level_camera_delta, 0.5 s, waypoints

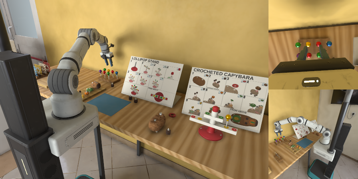R -224 487 1564, 16 96 21, 82 -1 -57, 42. Base. Camera 631, 0 43 91, 100 1 0

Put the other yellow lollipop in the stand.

R489515519501500500500 B500500500
